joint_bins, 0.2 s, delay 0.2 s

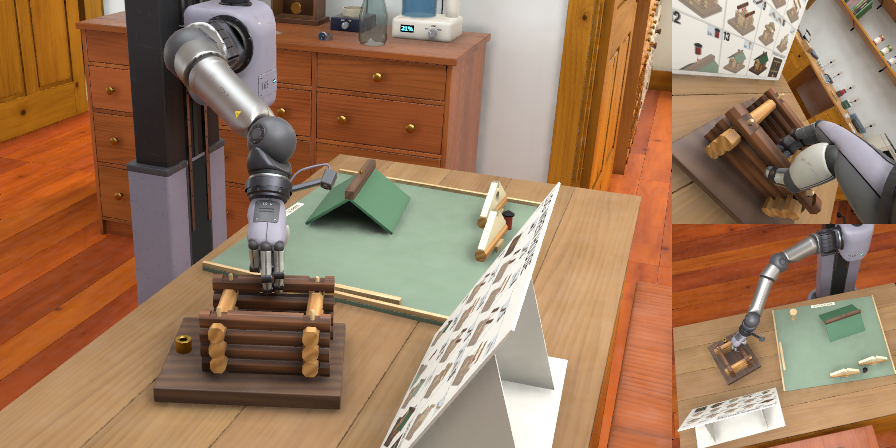R joints 126 66 18 48 -84 -46 55, 460 -674 108, 0 -2 -100, 34 -94 2, 15, tips 12 25 104, 20 53 105, 6 53 105, -9 36 47. Torso joints 731. Base. Camera 933 -1645 643, -34 86 -38, 93 37 2

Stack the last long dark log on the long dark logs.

128 128 128 128 128 128 128 49 127 118 131 129 132 129 129 133 130 128 128 128 128 128 128 128
